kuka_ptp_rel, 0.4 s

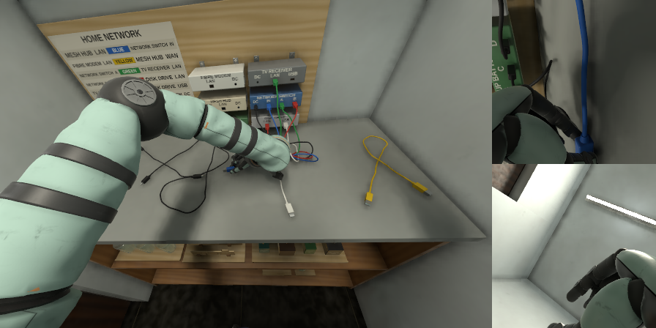R joints 105 34 -2 97 81 -27 -26, 475 -49 661, 61 71 36, -62 13 77, 16, tips 13 20 104, 12 60 105, 6 36 63. L joints 125 36 -122 88 113 -113 119, 599 213 11, -27 67 -69, -93 -38 0, 4, tips 13 -27 104, 13 -51 105, 5 -36 63. Torso joints 113. Base. Head 17 27. Camera 247 26 413, 66 26 -70, 27 -96 -9

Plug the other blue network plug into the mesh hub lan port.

R: PTP_REL {A1 0.04, A2 -0.04, A3 -0.02, A4 0.02, A5 -0.11, A6 -0.02, A7 0.09}
R: GRIP(16.1)
L: PTP_REL {A1 3.26, A2 3.65, A3 1.63, A4 2.85, A5 0.36, A6 -0.18, A7 -3.64}
L: GRIP(0.0)
L: SET_thumb({thumb_x 0.1, thumb_y -3.6, thumb_z -1.7})
L: SET_index({index_x 0.7, index_y 4.2, index_z -1.5})
L: SET_middle({middle_x 0.0, middle_y 0.0, middle_z -1.1})
